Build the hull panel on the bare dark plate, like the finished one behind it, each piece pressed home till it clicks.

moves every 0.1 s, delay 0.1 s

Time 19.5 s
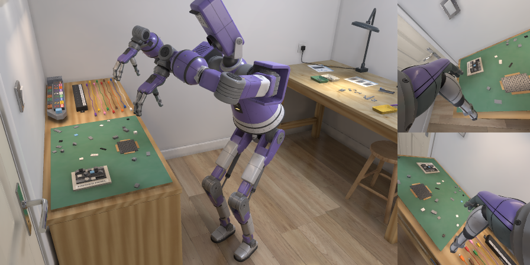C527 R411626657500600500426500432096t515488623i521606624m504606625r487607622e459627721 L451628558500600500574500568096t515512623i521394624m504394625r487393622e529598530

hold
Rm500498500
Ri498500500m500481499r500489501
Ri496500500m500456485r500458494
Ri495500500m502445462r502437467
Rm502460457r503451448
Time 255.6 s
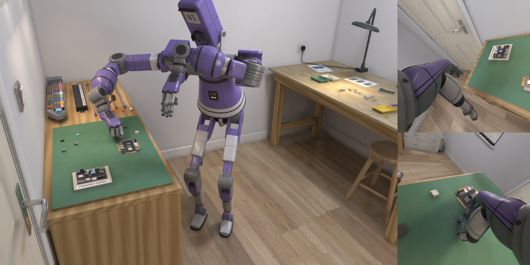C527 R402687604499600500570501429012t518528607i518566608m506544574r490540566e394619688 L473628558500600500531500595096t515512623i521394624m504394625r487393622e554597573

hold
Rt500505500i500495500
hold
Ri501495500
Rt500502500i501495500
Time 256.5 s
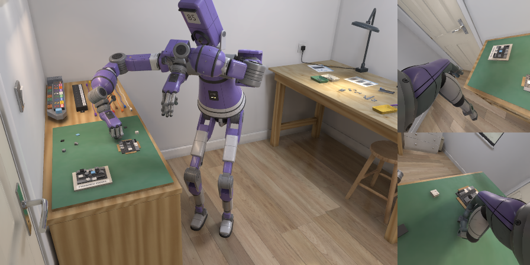C527 R402687604499600500570501429005t517532607i519559608m506544574r490540566e394619688 L473628558500600500531500595096t515512623i521394624m504394625r487393622e554597573

Rt501505498i501495498
Rm500500497r500500497
R500498500t500504498m500500497r500500497
R500495500i501494497m500500497r500500497
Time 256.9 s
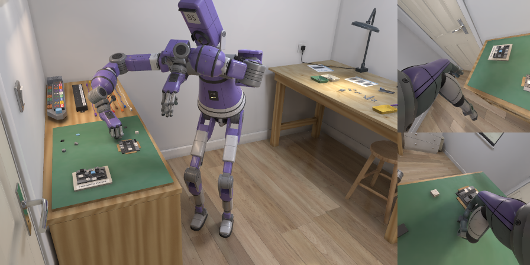C527 R402687604499600500570501429004t518533606i519559608m507544571r490540563e394619688 L473628558500600500531500595096t515512623i521394624m504394625r487393622e554597573

R500488500m500500497r500500497
R500482500
R500483500m500500497r500501497
R500491500
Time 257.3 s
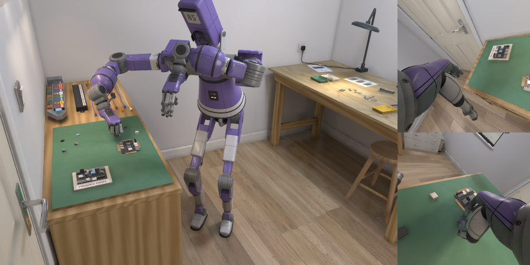C527 R402683604499600500570501429004t518533607i519559608m506544567r491540560e394618689 L473628558500600500531500595096t515512623i521394624m504394625r487393622e554597573

R500498500m500500497
Rm500501498r499501498
hold
R500500499500502500500
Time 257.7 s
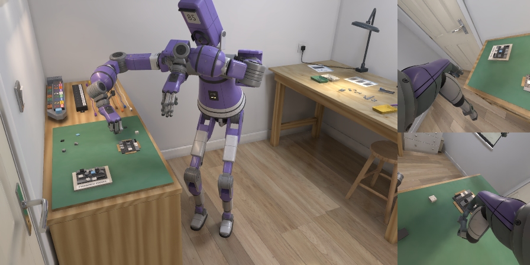C527 R402680604499600500570501429004t518533607i519559608m506544564r490541557e394618690 L473628558500600500531500595096t515512623i521394624m504394625r487393622e554597573

R501500497500506499500r500501499
R502500494500512499500
R504500491500518500500
R506500487500525500500
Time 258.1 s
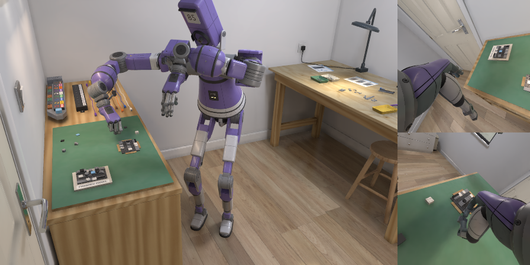C527 R402680603500600500564500423005t518533607i519559608m506545563r490543555e394618690 L473628558500600500531500595096t515512623i521394624m504394625r487393622e554597573

R507500485500530500500
R507500483501533500500
R508500482501534500500
R508500482500535499500
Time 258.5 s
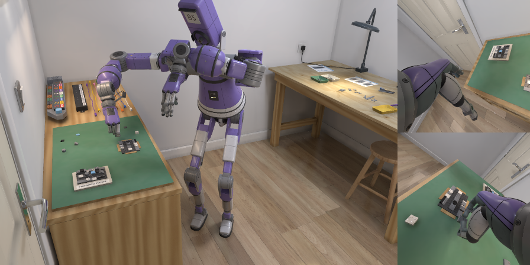C527 R405680597500600501529501404005t518533607i519559608m506545563r490543555e394617691 L473628558500600500531500595096t515512623i521394624m504394625r487393622e554597573

R508500482499535499500
R507500482499535500500
R507499481500536500500e498508472
R506499482500535500500
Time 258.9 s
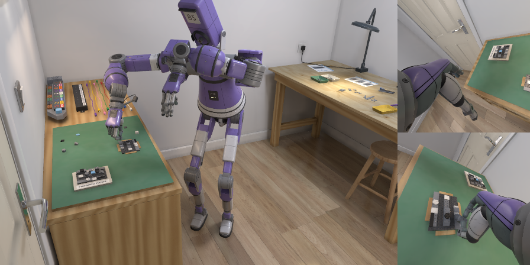C527 R408680590502600501480501402005t518533607i519559608m506545563r490543555e394620685 L473628558500600500531500595096t515512623i521394624m504394625r487393622e554597573

R507499482499535500500
R508501483499535499500
R508500482500535499500
R507501483500533500500
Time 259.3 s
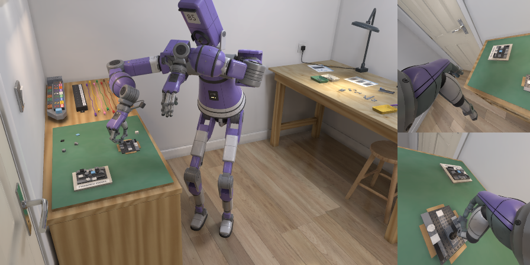C527 R411680582503600499436501423005t518533607i519559608m506545563r490543555e394625671 L473628558500600500531500595096t515512623i521394624m504394625r487393622e554597573

R507503485500531500500e511509457
R505505488500525500500
R504506491500518500500
R502507495500511500500
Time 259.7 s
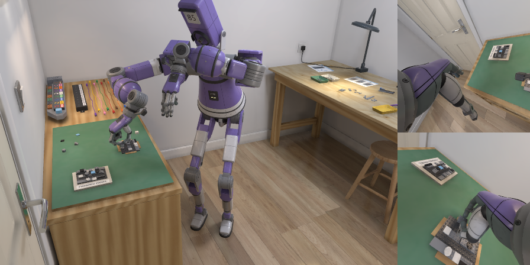C527 R414681576503600498410502457005t518533607i519559608m506545563r490543555e398629654 L473628558500600500531500595096t515512623i521394624m504394625r487393622e554598573

R501507497500506500500
R500505499
hold
hold
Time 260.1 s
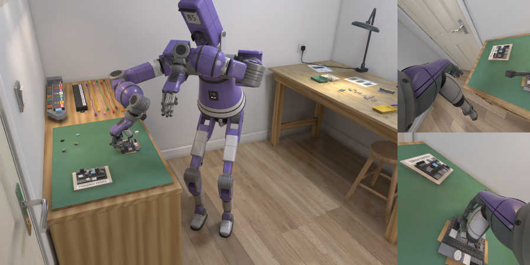C527 R415684574503600498406502467005t518533607i519559608m506545563r490543555e400631650 L473628558500600500531500595096t515512623i521394624m504394625r487393622e554598573

hold
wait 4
R501503502501500500500
R501505503
R501505503
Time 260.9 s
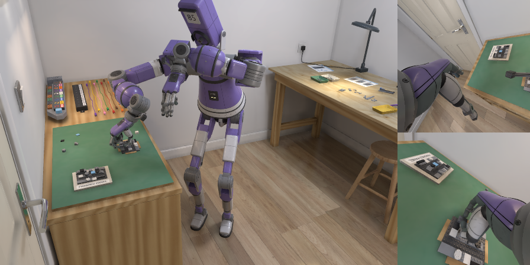C527 R415685575503600498406502467005t518533607i519559608m506545563r490543555e400631650 L473628558500600500531500595096t515512623i521394624m504394625r487393622e554598573

R500503502500501500500
hold
hold
hold
R499501500
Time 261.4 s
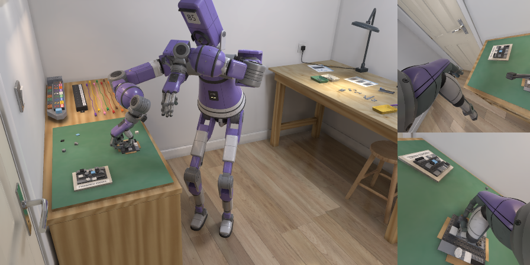C527 R415686576503600498405502468005t518533607i519559608m506545563r490543555e400632650 L473628558500600500531500595096t515512623i521394624m504394625r487393622e554598573

hold
R498500500
hold
R498500499
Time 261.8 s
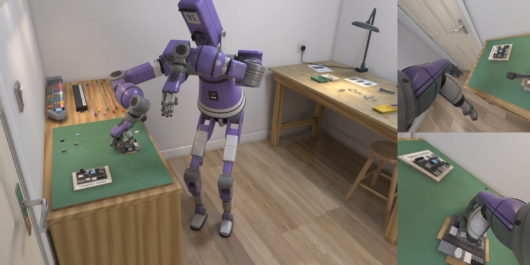C527 R415686576503600498405502468005t518533607i519559608m506545563r490543555e400632651 L473628558500600500531500595096t515512623i521394624m504394625r487393622e554598573

hold
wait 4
R500502500t500508495i501491495r500500501
Rt500508496i501491496m500500501
Rt500503499i500497499m500500501
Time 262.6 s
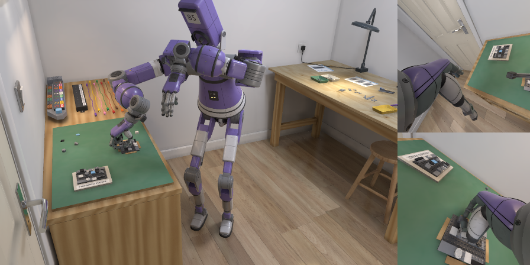C527 R415686575503600498405502468005t518533607i518559608m506545563r490543556e400632651 L473628558500600500531500595096t515512623i521394624m504394625r487393622e554598573

R500500500t501499500i501500500m500500499r500500499
R501498500501500501500t500498500i500501500m500500499r500500499
R501496500502500502500t500497500i500502500
R501496500t500499500i500503500m500500501r500500501
R500498500501500501500m500499505r500499504
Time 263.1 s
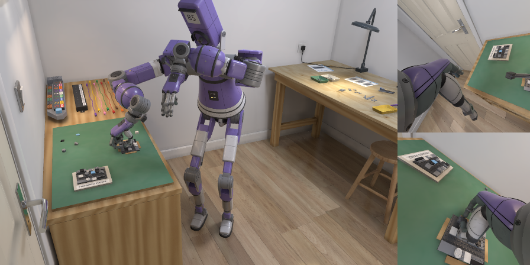C527 R415685575501600500405501468007t518531607i518560608m506545563r490543555e401632650 L473628558500600500531500595096t515512623i521394624m504394625r487393622e554598573

Rt500501500i500501500m500500506r500497506
Rt500503500i500497500m500499510r500498509
Rt500505500i500495500
Rt500505500i500495500
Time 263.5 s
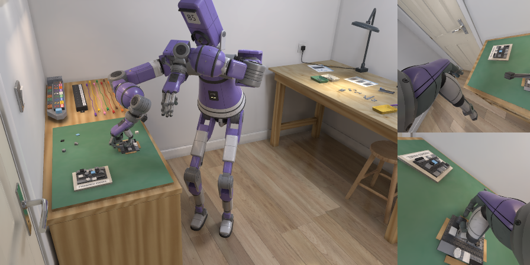C527 R415684576500600501405500468007t518531607i519561608m506544570r490540562e401632649 L473628558500600500531500595096t515512623i521394624m504394625r487393622e554598573

Ri500495500
Ri501495500
Rt500502500i501495500
Rt500502500
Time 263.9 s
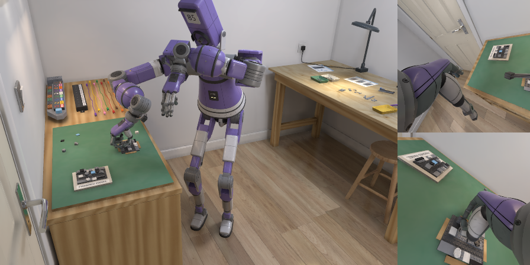C527 R415684575500600500405500468000t518536607i519555608m507543574r490540566e401632649 L473628558500600500531500595096t515512623i521394624m504394625r487393622e554598573

Rt500503500
Rt500504500
R503501502t500505499
R505503504t500502498i500497498
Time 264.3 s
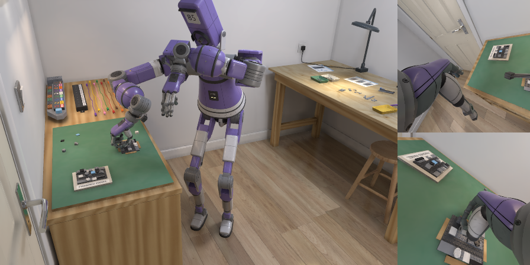C527 R415684575500600500405500468000t518539607i519552608m507543575r490540566e401632649 L473628558500600500531500595096t515512623i521394624m504394625r487393622e554598573

R504509503t500502498m500500497r500500498
R502516502r500500497
R501520502m500500497
R502524502t501505498i501496500m500500497r500501498
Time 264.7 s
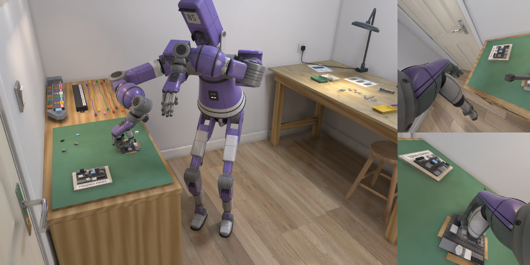C527 R416685576500600499405499468000t517539606i520551606m507543572r490540564e401632649 L473628559500600500531500595096t515512623i521394624m504394625r487393622e554597573

R501523502t501510496i501491498m500500497r500501498
Rt502516493i502487495m500500497r500500497
R502522501503499499500m500500497r500500497
Rm500500497
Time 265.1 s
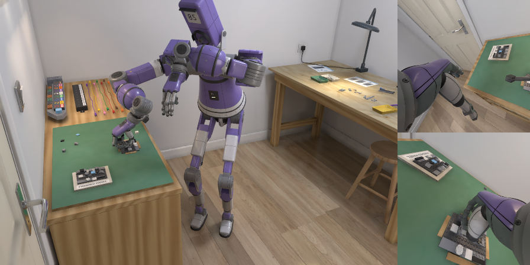C527 R415686576499600497405498468000t518539604i521550604m507544569r490541561e401633650 L473628559500600500531500595096t515512623i521394624m504394625r487393622e554598573

Rm500500497r500501497
R502520502t502515493
R502508502t501511496i501492498m500500501r500500501
R502496502t500502500i499501502m500500506r500499505e499494498
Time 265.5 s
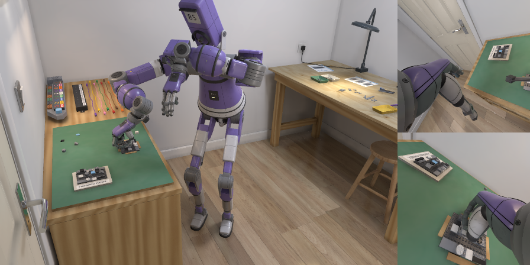C527 R416686576499600497405498468000t518539604i520550604m507544565r490542557e401633650 L473628559500600500531500595096t515512623i521394624m504394625r487393622e554598573

R500492502503499499500t500490502i498513503m500500509r500499506
R497490501501497500500t500488502i498515502m500500505r500499506
R489490503500492500500t500489502m499500502
R480491504500487500500m499500501
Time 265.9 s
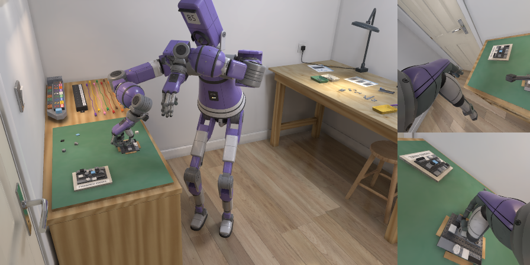C527 R415683577500600500406500466005t518533606i518561607m507543573r490541564e400631650 L473628558500600500531500595096t515512623i521394624m504394625r487393622e554598573

R467493507500480500500t500498500r500500501
R460495508500474499500
R454498510500470499500
R451499511500468500500
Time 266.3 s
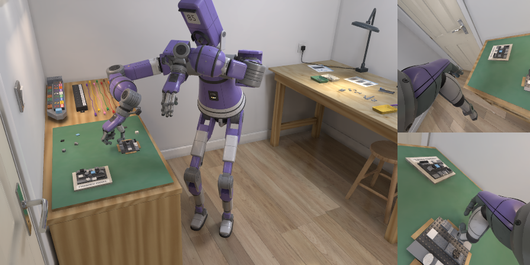C527 R404681579500600501418500443012t518528607i518566608m506543574r490540566e395627663 L473628558500600500531500595096t515512623i521394624m504394625r487393622e554598573

R450500512500468500500
R451500511500468500500
R452500510499469500500
R453500510499471500500
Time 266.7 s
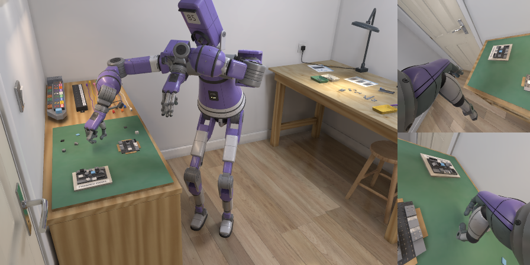C527 R384680583500600502452502412012t518528607i518566608m506543574r490540566e393622679 L473628558500600500531500595096t515512623i521394624m504394625r487393622e554598573

R455500509499472500500
R457500509500472500500e500502485
R461501508500474500500e501503477
R464501507499476501500e501507469
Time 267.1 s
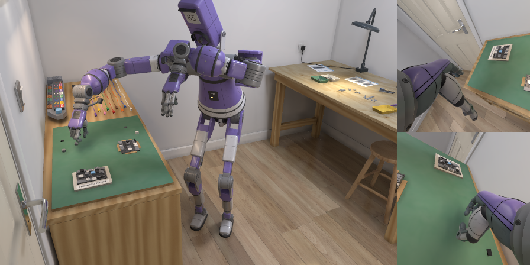C527 R365681587501600501490501401012t518528607i518566608m506543574r490540566e393622678 L473628558500600500531500595096t515512623i521394624m504394625r487393622e554598573

R474503505499481501500
R484503504500488501500
R492503502500494500500
R496501501
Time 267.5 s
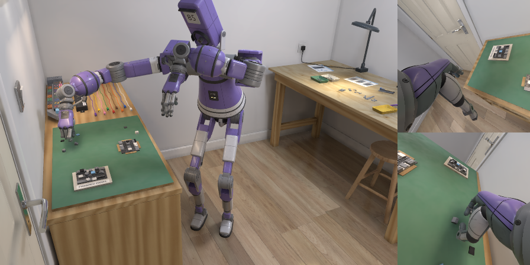C527 R354681589500600500517500401012t518528607i518566608m506543574r490540566e395625667 L473628558500600500531500595096t515512623i521394624m504394625r487393622e554598573

hold
hold
hold
hold
R508506498500501501500
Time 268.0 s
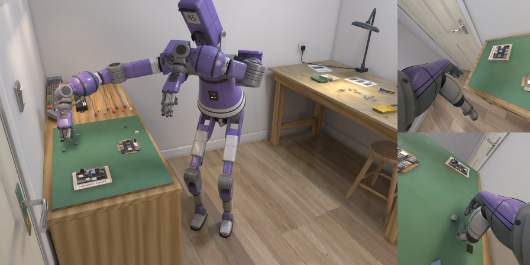C527 R353681589500600500518500402012t518528607i518566608m506543574r490540566e395625665 L473628558500600500531500595096t515512623i521394624m504394625r487393622e554598573

R515511497500502501500
R513512498
R505510499
R500508499
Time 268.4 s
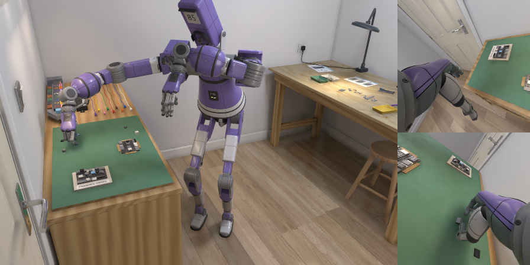C527 R357685588499600500517500401012t518528607i518566608m506543574r490540566e394626669 L473628558500600500531500595096t515512623i521394624m504394625r487393622e554598573

R500506500
R500502500
hold
Rt500503500i500497500
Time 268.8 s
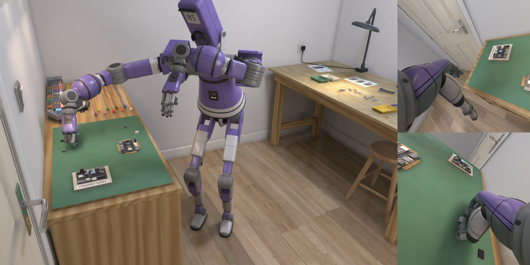C527 R357687588499600500517500401012t518528607i518566608m506543574r490540566e395627669 L473628558500600500531500595096t515512623i521394624m504394625r487393622e554598573

Rt500505500i500495500
Ri500495500
Rt500503500i501495500
Ri501495500
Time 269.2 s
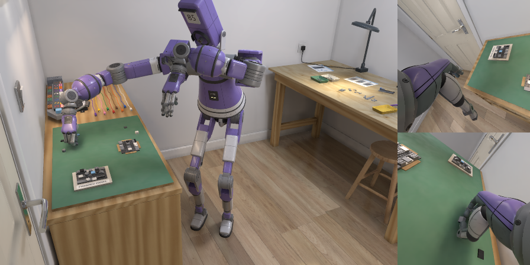C527 R357687588499600500517500401006t518532607i518562608m506543574r490540566e395627668 L473628558500600500531500595096t515512623i521394624m504394625r487393622e554598573

Rt500502500i501495500
Rt500498499i500499499
Rt500501498i500497498m500500499r500500499
Rt500502498m501500497r500500497
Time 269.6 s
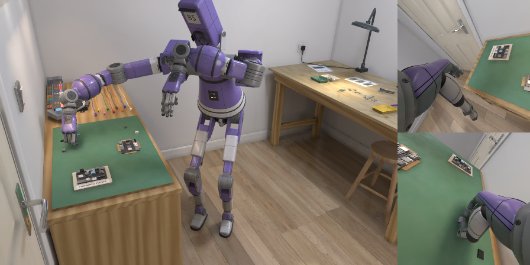C527 R357687588499600500517500401005t518532606i519559608m506543574r490540566e395626668 L473628558500600500531500595096t515512623i521394624m504394625r487393622e554598573

Rt500505498i500496498
R500500500i501495498m500500497r500500497
R500497500t500505498m500500497r500500497
R500492500m500500497
